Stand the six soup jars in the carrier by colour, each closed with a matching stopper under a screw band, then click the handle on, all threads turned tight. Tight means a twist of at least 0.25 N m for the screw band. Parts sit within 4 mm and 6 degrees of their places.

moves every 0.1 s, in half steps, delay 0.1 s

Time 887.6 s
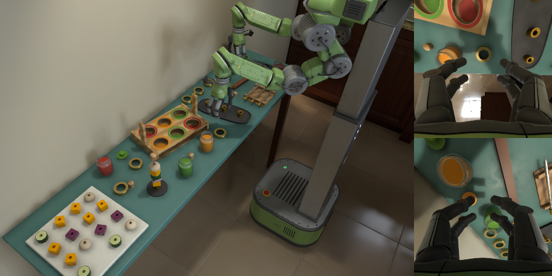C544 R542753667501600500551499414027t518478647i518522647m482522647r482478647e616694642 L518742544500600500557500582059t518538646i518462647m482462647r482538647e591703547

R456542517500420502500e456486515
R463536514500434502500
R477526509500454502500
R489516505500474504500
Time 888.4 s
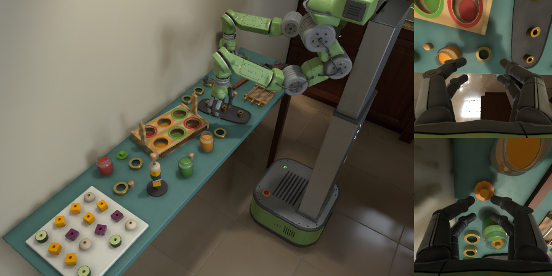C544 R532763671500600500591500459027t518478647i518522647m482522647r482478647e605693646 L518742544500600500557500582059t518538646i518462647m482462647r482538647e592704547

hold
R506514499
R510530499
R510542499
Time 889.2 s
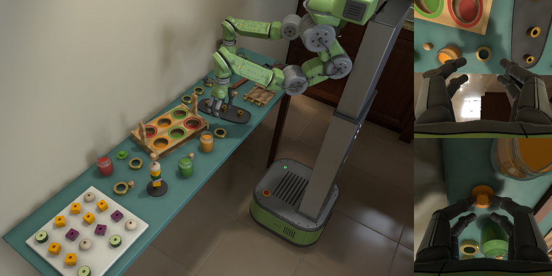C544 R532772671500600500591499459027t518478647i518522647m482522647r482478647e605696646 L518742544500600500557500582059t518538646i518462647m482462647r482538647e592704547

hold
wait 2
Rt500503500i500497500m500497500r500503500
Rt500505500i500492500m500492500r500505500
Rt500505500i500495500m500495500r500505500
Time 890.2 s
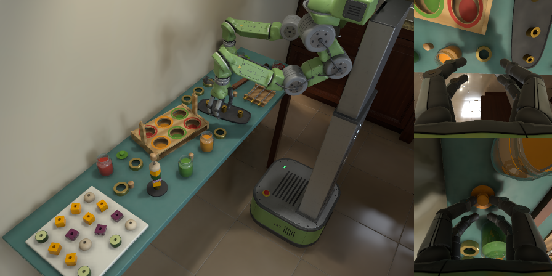C544 R532773671500600500591500459019t518483647i518517647m482515647r482485647e605697646 L518742544500600500557500582059t518538646i518462647m482462647r482538647e592704547

Rt500526487i500465480m500469481r500531481
Rt500532482i500458472m500464474r500536474
Rt500529484i500461476m500472481r500528481
Rt500528485i500461477m500473482r500527483
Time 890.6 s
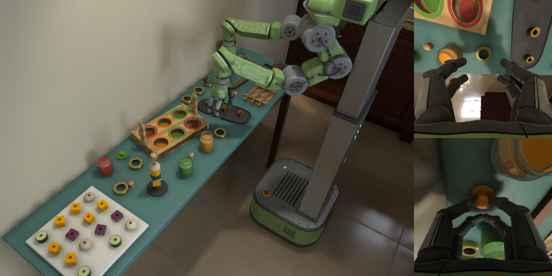C544 R532773671500600500591500459014t518485646i518515646m482505643r482495642e605697646 L518742544500600500557500582059t518538646i518462647m482462647r482538647e592704547

hold
R502496500m500473483r500526483
R504476502
R506450501
R510420503500502500500t500527486i500462478m500474483r500526484
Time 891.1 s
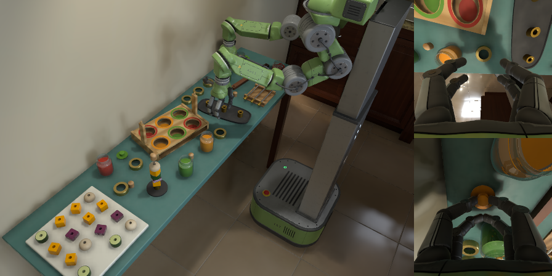C544 R532771671500600500591500459014t518485646i518515646m482505643r482495642e605696646 L518742544500600500557500582059t518538646i518462647m482462647r482538647e592704547

R517404506500504500500
R528396513500508500500
R540402517500512498500
R551422520500516498500
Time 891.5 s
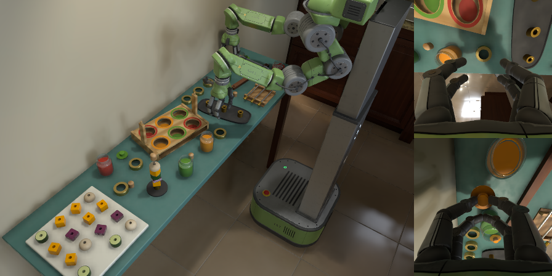C544 R535753672499600500590501456014t518485646i518515646m482505643r482495643e609691646 L518742544500600500557500582059t518538646i518462647m482462647r482538647e592704547

R553448524500518498500
R545474519498514498500
R528490513500510498500
R515500504500504498500
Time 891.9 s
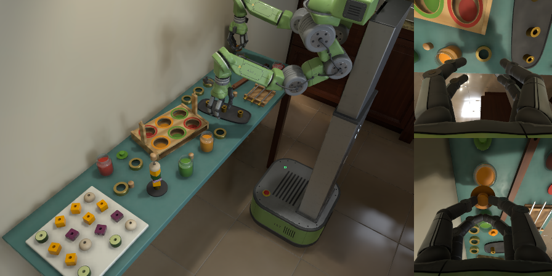C544 R544741676499600500584501446014t518485646i518515646m482505643r482495643e616688646 L518742544500600500557500582059t518538646i518462647m482462647r482538647e592704547

R506502501
hold
hold
hold
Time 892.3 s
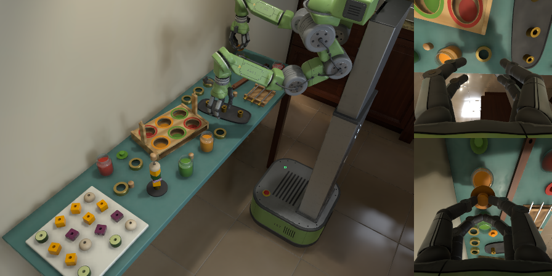C544 R546742677500600500583500445014t518485646i518515646m482505643r482495643e617688647 L518742544500600500557500582059t518538646i518462647m482462647r482538647e591704547

R512510513t500526487i500463479m500475484r500525485
R517522522
R519530524
R514528518
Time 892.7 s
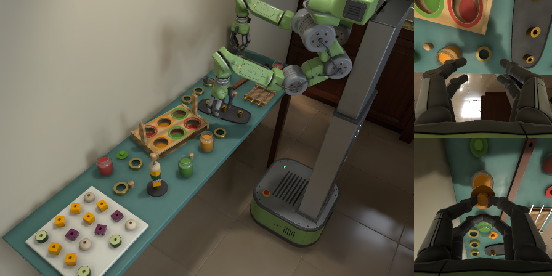C544 R547744679500600500583500445014t518485646i518515646m482505643r482495643e618689647 L518742544500600500557500582059t518538646i518462647m482462647r482538647e592704547

R510530513
R505530505r500525484
R502526500
R502520498
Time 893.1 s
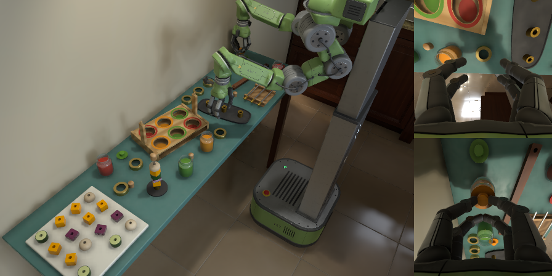C544 R549750682500600500584500445014t518485646i518515646m482505643r482495643e618692648 L518742544500600500557500582059t518538646i518462647m482462647r482538647e592704547

R504522498
R506530497
R508540497
R509546495
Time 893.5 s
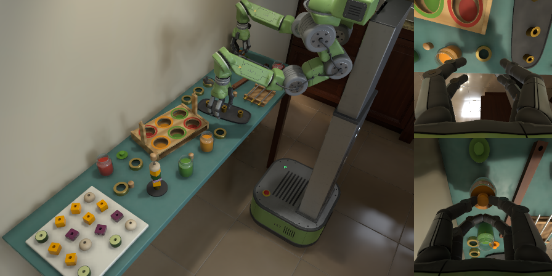C544 R549754682500600501584501445014t518485646i518515646m482505643r482495643e619694648 L519742544500600500557500582059t518538646i518462647m482462647r482538647e592704547

R509546495t500527486i500462479m500474483r500526483
R510546497t500528485i500461478m500473482r500527482
R510546497t500530484i500459476m500470480r500530480
Rt500531483i500458474m500469478r500531478
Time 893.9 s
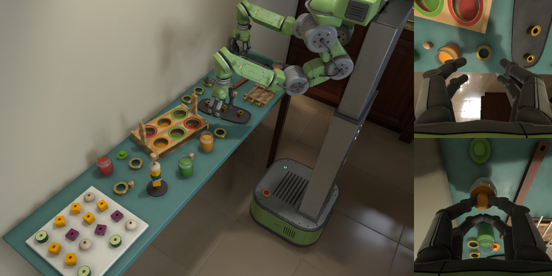C544 R549754682499600503583503445014t518485646i518515645m482504643r482495643e619695648 L519742543500600500557500582059t518538646i518462647m482462647r482538647e591704547

Rt500533482i500456472m500467476r500533476
R512550497
R512554497
hold
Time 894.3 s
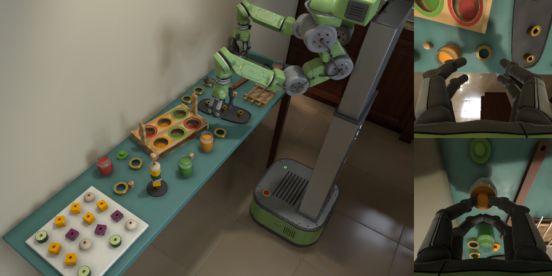C544 R549754682498600504583503445014t518485645i518515644m482504643r482495642e619695647 L519742543500600500557500582059t518538646i518462647m482462647r482538647e591704547

hold
hold
R508526497t500526487i500465481m500474483r500526483
R504504500t500509497i500486496m500490496r500510496
R502498502t500500499i500500501m500500501r500500501
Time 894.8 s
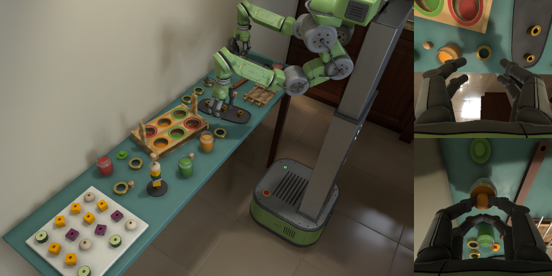C544 R549754682499600503584503445014t518485646i518515645m482504643r482495643e619695647 L519742543500600500557500582059t518538646i518462647m482462647r482538647e591704547

R504492502t500499500i500501500m500501500r500499500
R509470505498502500500t500498500i500500499m500501499r500499499
R516444516498504502500t500498500i500501499m500501499r500499499
R532436549498510502500t500497500i500502500m500504500r500496500
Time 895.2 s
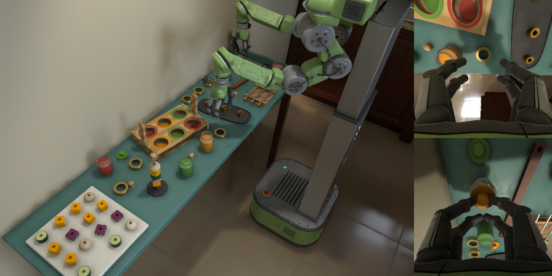C544 R549752683501600500583500445019t518483646i518517646m482507644r482493644e619694648 L518742544500600500557500582059t518538646i518462647m482462647r482538647e591704547

R546454579500514500500i500503501m500510502r500490502
R547512587500514498500i500503501m500512502r500489502
R539570572500512498500t500499501m500510503r500491503
R525594543500508500500t500499501i500502501m500507502r500494502
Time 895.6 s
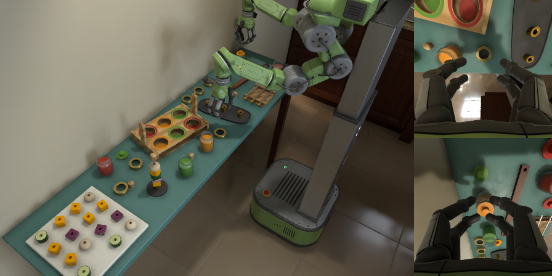C544 R556744696500600500579500438023t518480646i518519646m482514645r482485645e621690653 L518742544500600500557500582059t518538646i518462647m482462647r482538647e591704547

R512580519
R506554503
R504530498
R502512498r500499500
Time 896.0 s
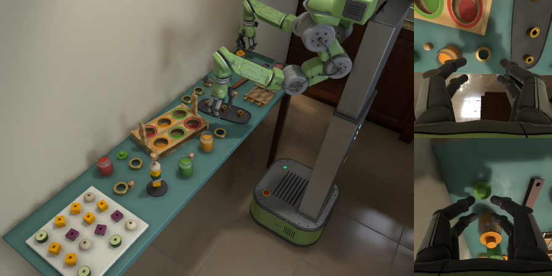C544 R560760702500600500576500435026t518479647i518521647m482521647r482480646e622697656 L518742544500600500557500582059t518538646i518462647m482462647r482538647e592704547

R502506498
hold
hold
R502500500
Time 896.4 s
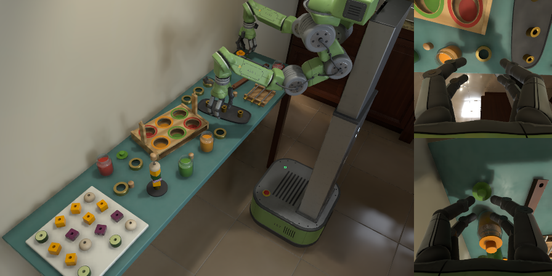C544 R560762702500600500576500435026t518479647i518521647m482521647r482479647e622698655 L518742544500600500557500582059t518538646i518462647m482462647r482538647e592704547

hold
R502502500
R500516500
R496532500
R498542498e493506505
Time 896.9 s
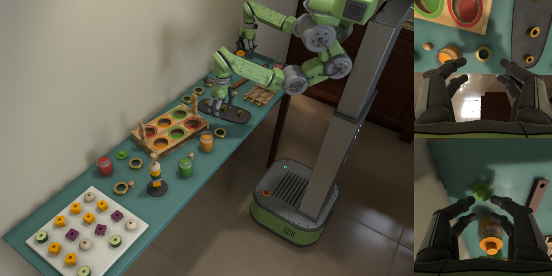C544 R560763702500600500576500435026t518479647i518521647m482521647r482479647e622699656 L518742544500600500557500582059t518538646i518462647m482462647r482538647e592704547

R500542500
R502532500
R502520500
R502508498
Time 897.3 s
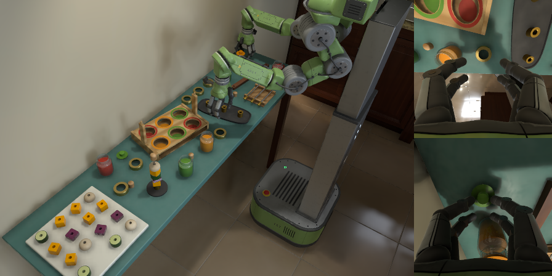C544 R559772702500600500576500435026t518479647i518521647m482521647r482479647e621700656 L518742544500600500557500582059t518538646i518462647m482462647r482538647e592703547

hold
hold
hold
Rt500506500i500495500m500495500r500505500
hold
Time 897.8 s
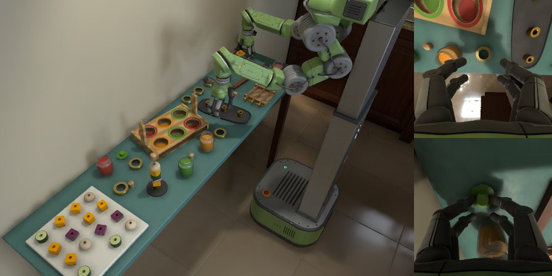C544 R559773702500600500576500435026t518479647i518521647m482521647r482479647e621701656 L518742544500600500557500582059t518538646i518462647m482462647r482538647e592703547

Rt500506500i500495500m500495500r500505500
Rm500495500r500505500
Rt500501499i500499499m500495500r500505500
Rt500503499i500497499m500499500r500501500
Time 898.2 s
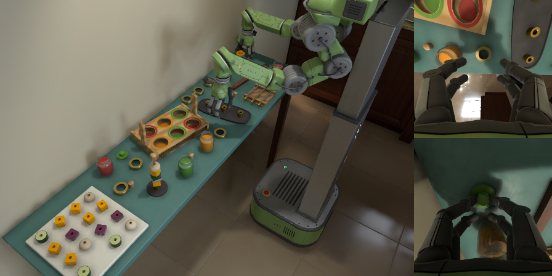C544 R559773702500600500576500435018t518484647i518518647m482516647r482484647e621701656 L518742544500600500557500582059t518538646i518462647m482462647r482538647e592703547

Rt500515494i500479491m500483492r500517492
Rt500526487i500464481m500469481r500531481
Rt500530482i500457473m500464475r500536475
Rt500528484i500460476m500473482r500527482
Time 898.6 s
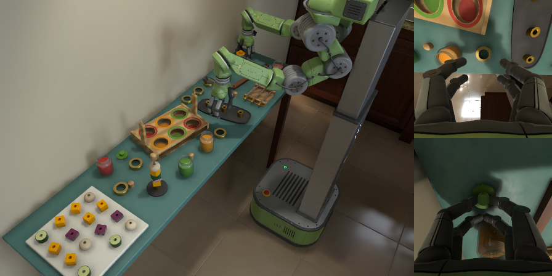C544 R559773702500600500576500435015t518486647i518517646m482505643r482494643e621701656 L518742544500600500557500582059t518538646i518462647m482462647r482538647e592703547

Rt500527486i500461478m500474484r500525485
Rt500526486
hold
Ri500462478m500475484
R506480501
R512444501500498500500t500525487i500463479m500476485r500524485
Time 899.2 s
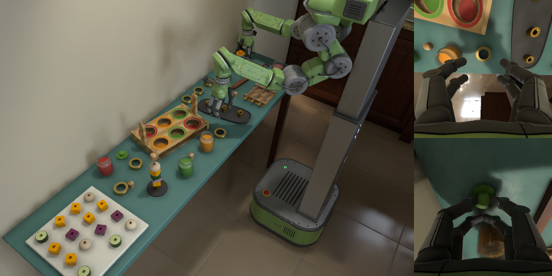C544 R559773702500600500576500435014t519487646i518517646m482505642r482495642e621701656 L518742544500600500557500582059t518538646i518462647m482462647r482538647e592703547

R518414496500494500500
R517398488500492500500
R507398473500492498500
R491404455498492498500
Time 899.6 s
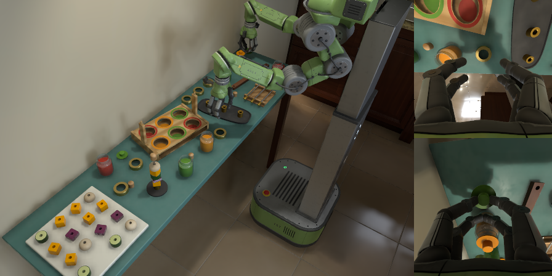C544 R562758701499600500578501438014t519487646i518517646m482505642r482495642e624697654 L518742544500600500557500582059t518538646i518462647m482462647r482538647e592703547

R472420433498494498500t500524488i500463480m500477486r500523486
R454436415498494498500
R438452401
R428464390500498500500i500464480
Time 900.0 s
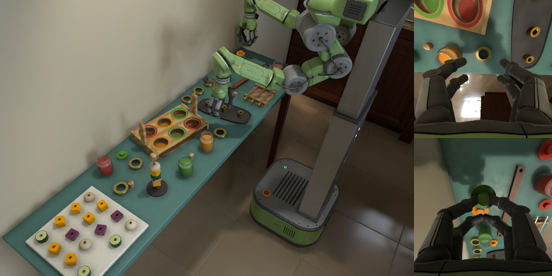C544 R557742689500600500581500441014t519486646i518517646m482505642r482495642e623690650 L518742544500600500557500582059t518538646i518462647m482462647r482538647e592703547

R424480384
R420490383
R420498389e444488466
R423504394e444486466
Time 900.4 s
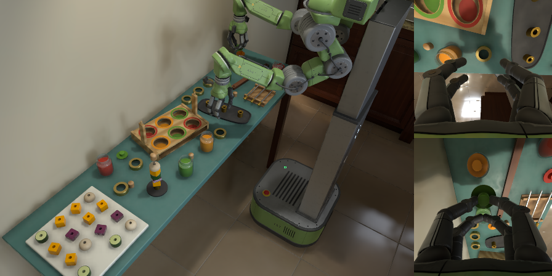C544 R541737666501600501582500442014t519486646i518517646m482505642r482495642e613687643 L518742544500600500557500582059t518538646i518462647m482462647r482538647e592703547

R432510405t500523488i500465481m500478487r500522487
R444514420498502502500
R461514446
R483516476
